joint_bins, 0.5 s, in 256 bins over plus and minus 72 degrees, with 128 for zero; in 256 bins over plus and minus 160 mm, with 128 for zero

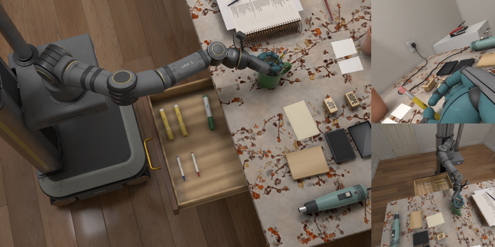R joints 48 77 72 68 -152 39 169, 762 -172 867, 92 24 -31, 25 -97 0, 0, tips 14 29 91, 16 45 92, 5 38 54. Torso joints 391. Camera 307 -861 2372, 6 35 -94, 96 -27 -4

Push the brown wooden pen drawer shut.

165 129 146 171 135 147 119 39 128 123 129 127 136 128 128 128 133 128
